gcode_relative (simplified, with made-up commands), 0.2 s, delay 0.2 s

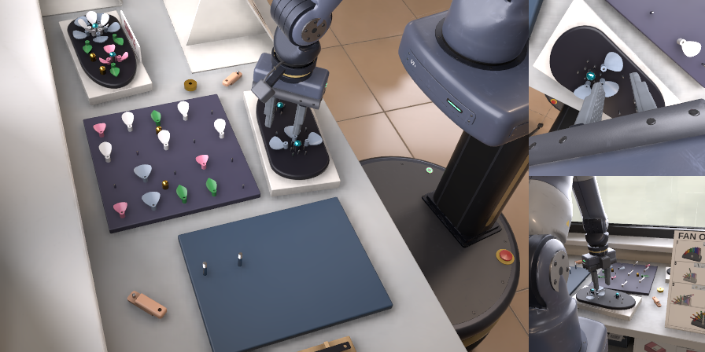R 446 -25 71, 1 -3 -100, 71 -71 2, 38. Base. Camera 863 580 815, -35 -53 -77, -88 47 7

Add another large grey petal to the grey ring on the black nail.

G91 G1 X51.5 Y3.4 Z-1.6 A0.5 B0.4 C7.4 S37.6
